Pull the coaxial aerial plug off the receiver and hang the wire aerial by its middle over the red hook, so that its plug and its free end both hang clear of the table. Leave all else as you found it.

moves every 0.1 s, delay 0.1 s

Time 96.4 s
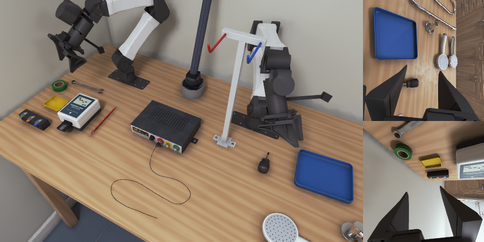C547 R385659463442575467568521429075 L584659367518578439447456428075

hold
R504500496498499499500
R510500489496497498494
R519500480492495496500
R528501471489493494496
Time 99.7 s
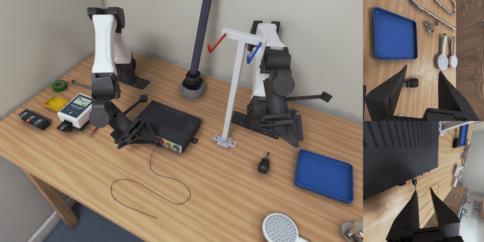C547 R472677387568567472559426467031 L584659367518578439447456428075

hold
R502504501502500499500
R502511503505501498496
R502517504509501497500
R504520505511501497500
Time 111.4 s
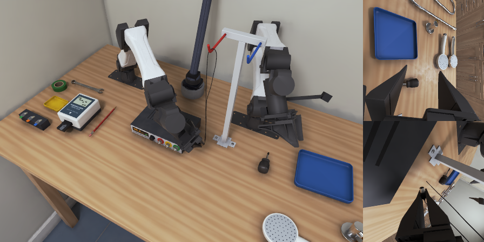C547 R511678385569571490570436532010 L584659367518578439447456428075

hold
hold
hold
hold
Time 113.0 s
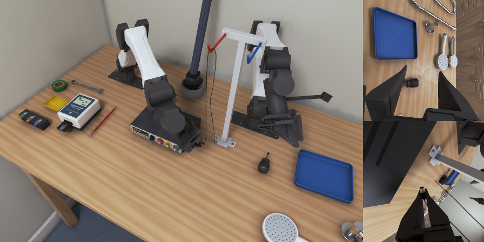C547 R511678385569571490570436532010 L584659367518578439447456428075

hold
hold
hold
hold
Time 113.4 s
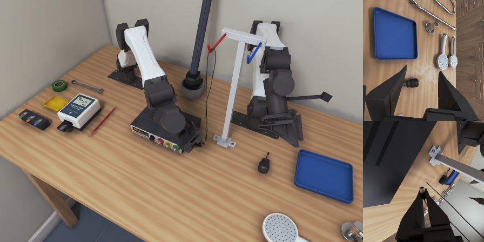C547 R511678385569571490570436532010 L584659367518578439447456428075

hold
hold
hold
hold
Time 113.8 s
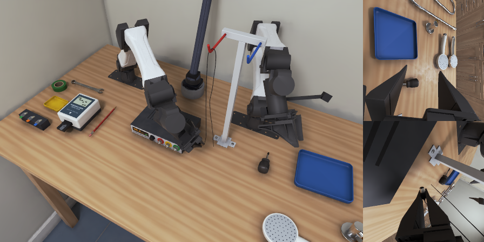C547 R511678385569571490570436532010 L584659367518578439447456428075

hold
hold
hold
hold
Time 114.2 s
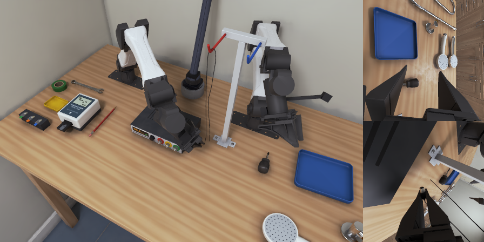C547 R511678385569571490570436532010 L584659367518578439447456428075

hold
hold
hold
hold
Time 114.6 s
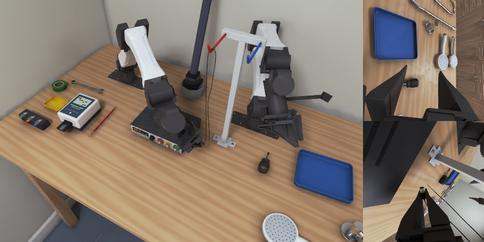C547 R511678385569571490570436532010 L584659367518578439447456428075

hold
hold
hold
hold
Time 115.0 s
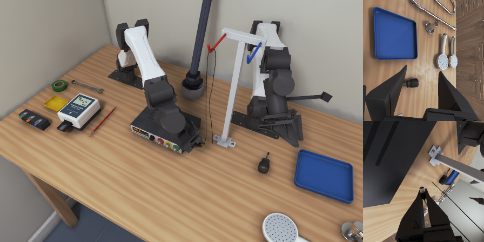C547 R511678385569571490570436532010 L584659367518578439447456428075

hold
hold
hold
hold
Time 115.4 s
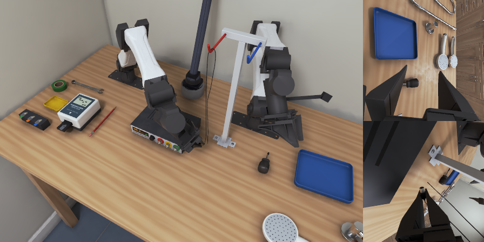C547 R511678385569571490570436532010 L584659367518578439447456428075

hold
hold
hold
hold
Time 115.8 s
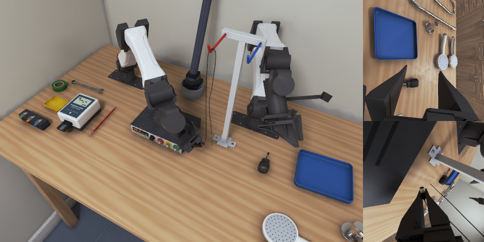C547 R511678385569571490570436532010 L584659367518578439447456428075

hold
hold
hold
hold
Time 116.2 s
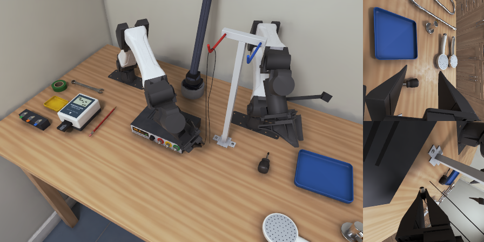C547 R511678385569571490570436532010 L584659367518578439447456428075

hold
hold
hold
hold
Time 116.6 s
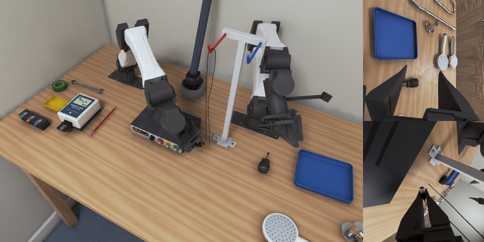C547 R511678385569571490570436532010 L584659367518578439447456428075

hold
hold
hold
hold
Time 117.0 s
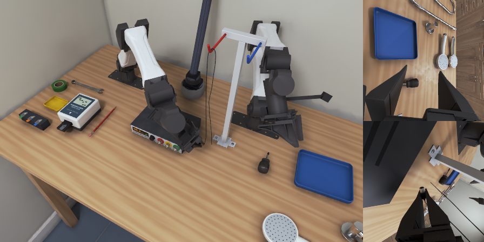C547 R511678385569571490570436532010 L584659367518578439447456428075

hold
hold
hold
hold
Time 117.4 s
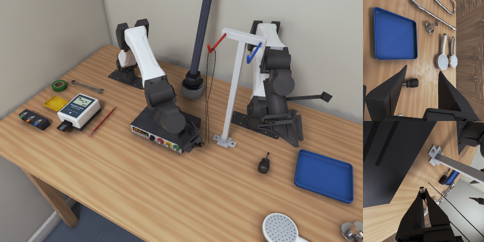C547 R511678385569571490570436532010 L584659367518578439447456428075

hold
hold
hold
hold
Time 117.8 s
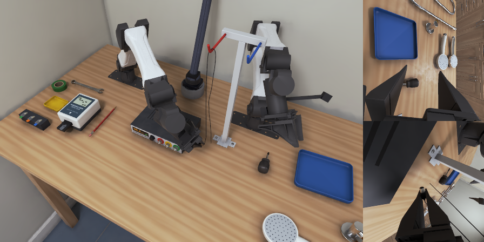C547 R511678385569571490570436532010 L584659367518578439447456428075

hold
hold
hold
hold
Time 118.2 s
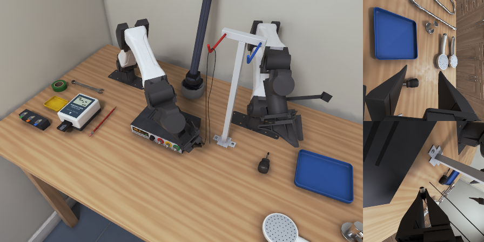C547 R511678385569571490570436532010 L584659367518578439447456428075

hold
hold
hold
hold
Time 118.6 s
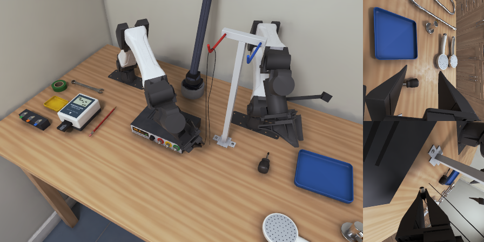C547 R511678385569571490570436532010 L584659367518578439447456428075

R500501500500500501518
hold
hold
R500501500500500500500
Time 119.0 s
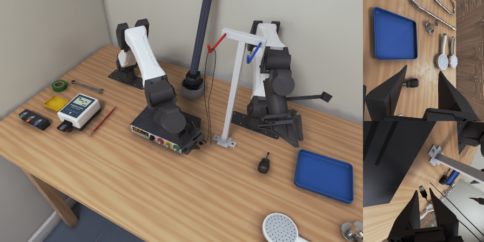C547 R511678385569572490571437532028 L584659367518578439447456428075

R499499500500500500507
R493495500
R486489501500500500510
R480482501501501499500
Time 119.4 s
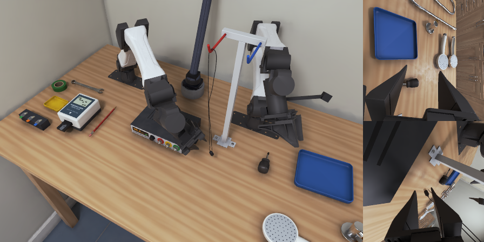C547 R509676385569572490571437532045 L584659367518578439447456428075

R474477501501503498513
R466475499503507498500
R458472497504511497512
R455471495504512496500
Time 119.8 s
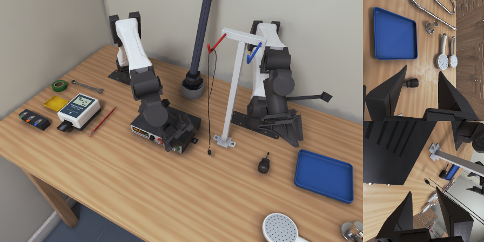C547 R497668384570571487571434524070 L584659367518578439447456428075

R457471494504512496505
R466476495503510497500
R476483497503507498500
R488490499
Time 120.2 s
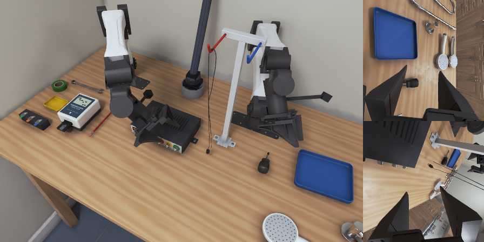C547 R484659382570569480571431512075 L584659367518578439447456428075

hold
hold
hold
hold
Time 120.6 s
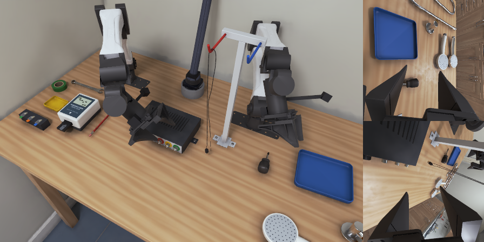C547 R482658382570569480571431511075 L584659367518578439447456428075

hold
hold
hold
hold
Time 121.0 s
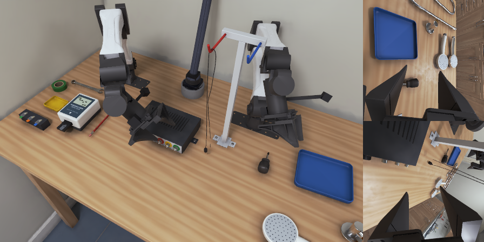C547 R482658382570569480571431511075 L584659367518578439447456428075

hold
hold
hold
hold
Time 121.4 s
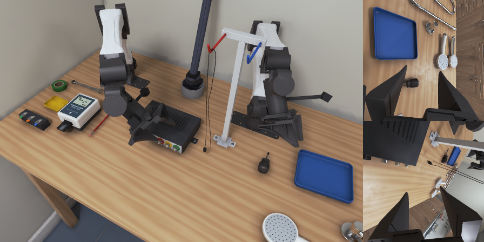C547 R482658382570569480571431511075 L584659367518578439447456428075

hold
hold
hold
hold
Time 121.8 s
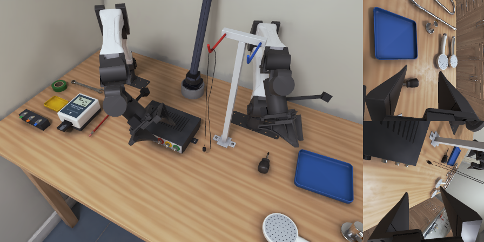C547 R482658382570569480571431511075 L584659367518578439447456428075

hold
hold
hold
hold
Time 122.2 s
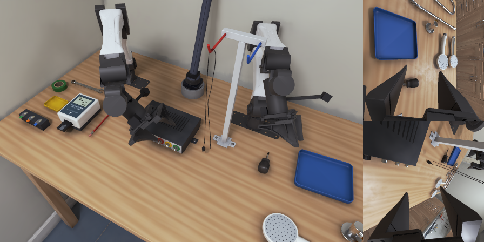C547 R482658382570569480571431511075 L584659367518578439447456428075

hold
hold
hold
hold
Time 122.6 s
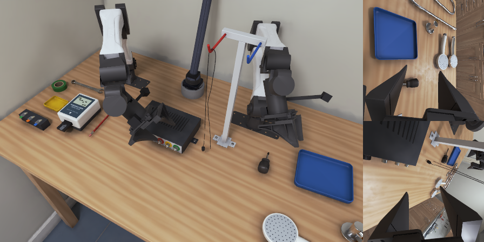C547 R482658382570569480571431511075 L584659367518578439447456428075

hold
hold
hold
hold
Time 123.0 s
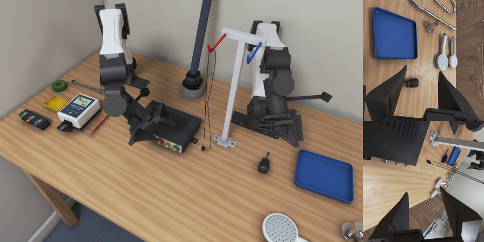C547 R482658382570569480571431511075 L584659367518578439447456428075

hold
hold
hold
hold
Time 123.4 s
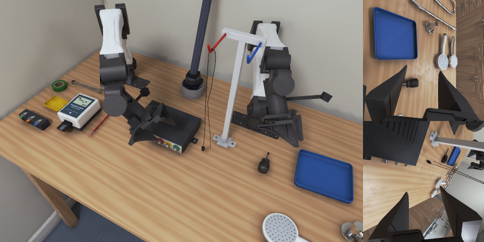C547 R482658382570569480571431511075 L584659367518578439447456428075

done
